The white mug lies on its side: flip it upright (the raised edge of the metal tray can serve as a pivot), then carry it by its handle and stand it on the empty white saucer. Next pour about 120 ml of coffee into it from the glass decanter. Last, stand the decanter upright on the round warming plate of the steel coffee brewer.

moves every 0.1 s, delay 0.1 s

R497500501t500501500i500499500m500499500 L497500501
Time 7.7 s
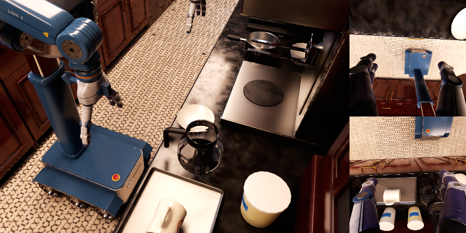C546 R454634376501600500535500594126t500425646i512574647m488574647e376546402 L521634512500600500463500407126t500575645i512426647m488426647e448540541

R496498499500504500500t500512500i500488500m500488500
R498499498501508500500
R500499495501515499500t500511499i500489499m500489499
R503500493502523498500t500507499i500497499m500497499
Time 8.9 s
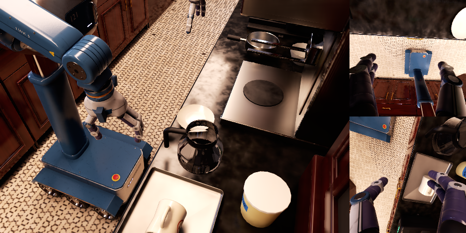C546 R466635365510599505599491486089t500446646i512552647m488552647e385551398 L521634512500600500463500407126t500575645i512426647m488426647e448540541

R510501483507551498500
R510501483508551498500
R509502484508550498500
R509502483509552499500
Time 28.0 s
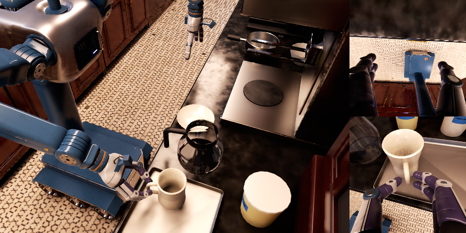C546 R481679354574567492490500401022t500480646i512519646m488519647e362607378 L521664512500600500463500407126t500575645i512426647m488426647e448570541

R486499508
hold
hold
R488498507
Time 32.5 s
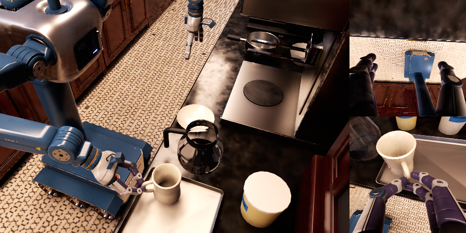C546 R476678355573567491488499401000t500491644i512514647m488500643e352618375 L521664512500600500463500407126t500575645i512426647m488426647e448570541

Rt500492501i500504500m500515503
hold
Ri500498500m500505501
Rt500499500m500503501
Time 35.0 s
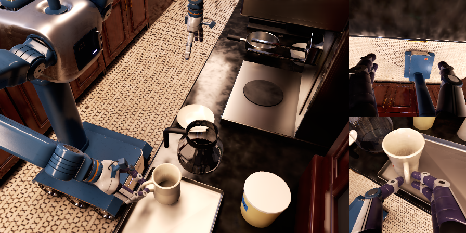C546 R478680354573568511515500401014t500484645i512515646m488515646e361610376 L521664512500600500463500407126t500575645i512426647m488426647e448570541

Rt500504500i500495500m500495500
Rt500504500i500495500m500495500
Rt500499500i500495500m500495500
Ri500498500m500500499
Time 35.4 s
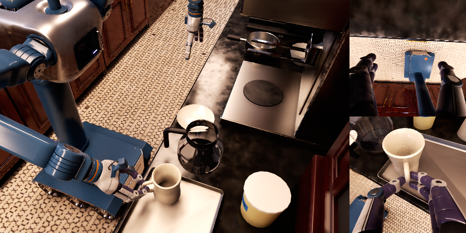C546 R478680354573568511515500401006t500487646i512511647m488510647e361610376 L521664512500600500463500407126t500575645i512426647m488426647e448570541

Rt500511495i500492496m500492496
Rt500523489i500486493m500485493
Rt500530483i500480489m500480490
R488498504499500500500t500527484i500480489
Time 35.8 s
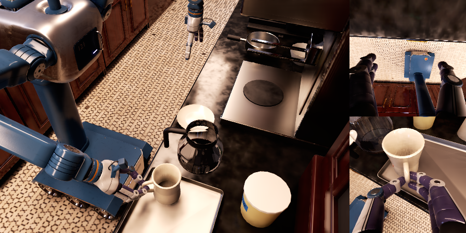C546 R478680354572568511515500401002t500488645i512508646m488507646e361610376 L521664512500600500463500407126t500575645i512426647m488426647e448570541

Rm500479489
Ri500479489
hold
hold
R488496503
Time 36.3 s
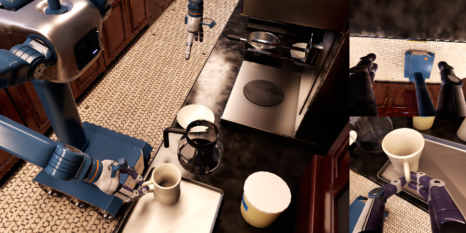C546 R478680354573568510514500401001t500490644i512508646m488508646e361610376 L521664512500600500463500407126t500575645i512426647m488426647e448570541

R488494503
R488491504
R488488504
R487485504
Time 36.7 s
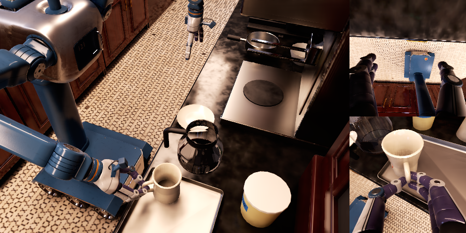C546 R478678353573568510514500401001t500490644i512509647m488508646e361610377 L521664512499600500463500407126t500575645i512426647m488426647e448570541

R488482504t500525485i500477487
R488485504
R488490504
hold
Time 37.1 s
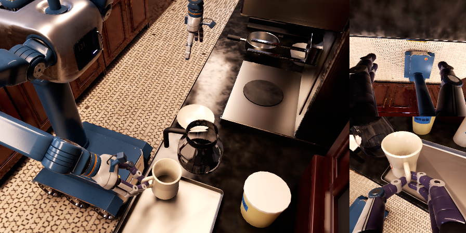C546 R478673354572568510514500401001t500490644i512509647m488508646e359608377 L521664512500600500463500407126t500575645i512426647m488426647e448570541

hold
hold
R490495505500499499500
R490492506500498499500
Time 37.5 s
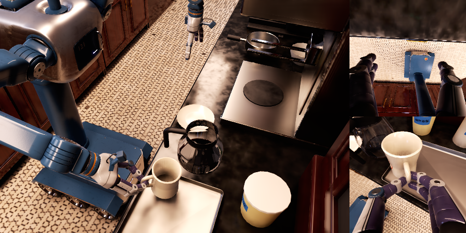C546 R478672353572568510514500401001t500490644i512509647m488508646e359608377 L521664512500600500463500407126t500575645i512426647m488426647e448570541

R491487507499496499500
R492483508499494498500
R494478509500493498500t500524486i500476486
R495473509500491497500
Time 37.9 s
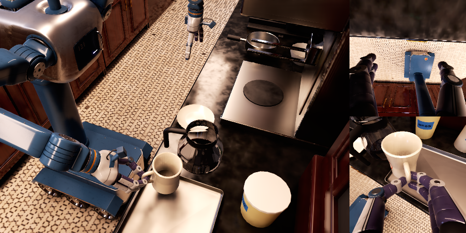C546 R479668355573567514519499402001t500490644i512509647m488508646e360606378 L521664512500600500463500407126t500575645i512426647m488426647e448570541

R497467510499489497500
R499463512499488497500
R502461518500487496500
R505460523500487496500
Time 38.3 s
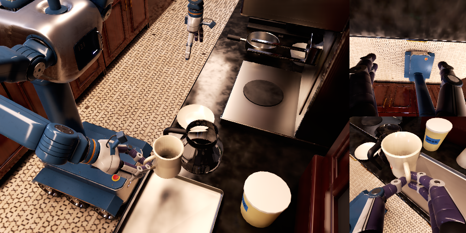C546 R481655358572565524534497406001t500490644i512509647m488508646e364598382 L521664512500600500463500407126t500575645i512426647m488426647e448570541

R508465530500489496500
R511471537500492497500
R512481543501496498500
R513489546501499498500
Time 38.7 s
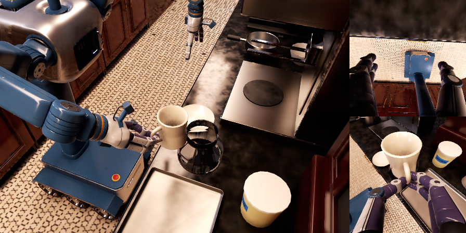C546 R486641371570563535549494413001t500490644i512509647m488508646e370588389 L521664512500600500463500407126t500575645i512426647m488426647e448570541

R512496547501502499500
R513500547501503499500
R513505546501504499500
R513510547501504499500
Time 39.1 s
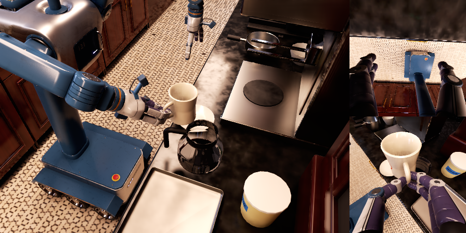C546 R494639391570562535549493413001t500490644i512509647m488508646e375578400 L521664512500600500463500407126t500575645i512426647m488426647e448570541

R512517543501504499500
R511525539501504499500
R508532529501504499500
R505537521501504499500
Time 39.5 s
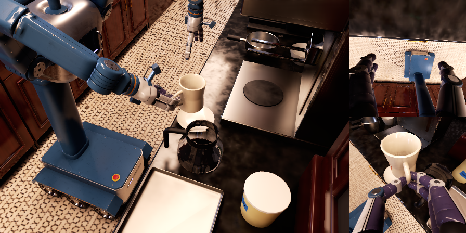C546 R501646409572562530544493410001t500490644i512509647m488508646e385570414 L521664512500600500463500407126t500575645i512426647m488426647e448570541

R503537515501503499500t500524487i500475485m500480490
R502535513501503499500
R501530512
R501526512501502499500
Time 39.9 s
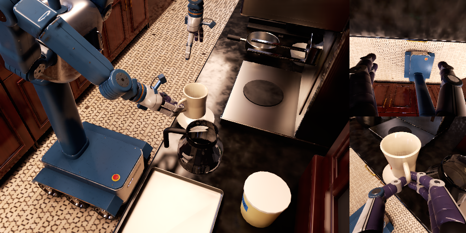C546 R504662417574562527540493408001t500490644i512509647m488508646e397571419 L521664512500600500463500407126t500575645i512426647m488426647e448570541

R502522512
R502518511
R501513510
R500509509
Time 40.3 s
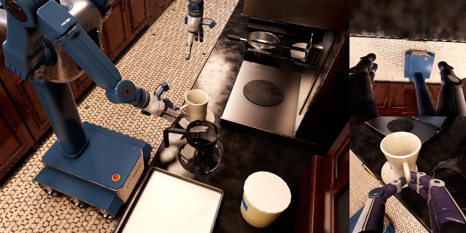C546 R506672421574562526538494408001t500490644i512509647m488508646e407574424 L521664512500600500463500407126t500575645i512426647m488426647e448570541

R499505506
R499502504
hold
R498500502
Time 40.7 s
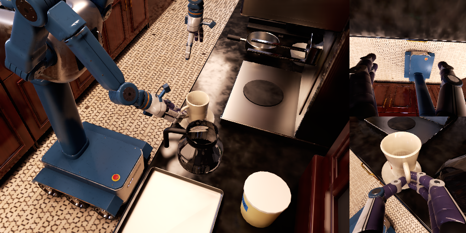C546 R507676424574562526538494408001t500490644i512509647m488508646e410575426 L521664512500600500463500407126t500575645i512426647m488426647e448570541

hold
hold
hold
hold
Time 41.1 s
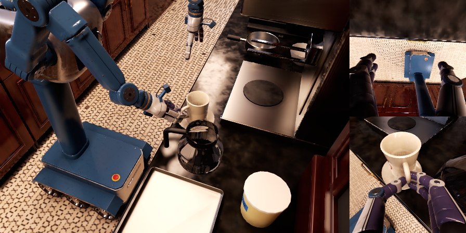C546 R507676424574562526538494408001t500490644i512509647m488508646e411575427 L521664512500600500463500407126t500575645i512426647m488426647e448570541

R498497500
Rt500524487i500475484
hold
hold
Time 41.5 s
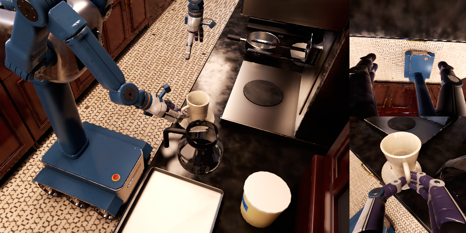C546 R507676424574562526538494408001t500490644i512509647m488508646e411575426 L521664512500600500463500407126t500575645i512426647m488426647e448570541

R497502502501500500500
R496505502502500500500
R495506502502500499500
R496505502
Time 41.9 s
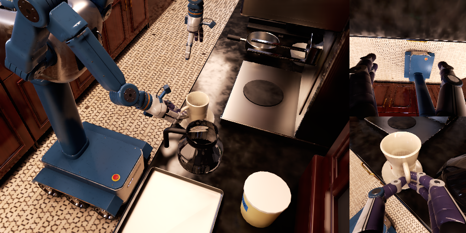C546 R506677424574562527538495408001t500490644i512508647m488508646e411576426 L521664512500600500463500407126t500575645i512426647m488426647e448570541

R497504502501500499500
hold
R497500501
hold
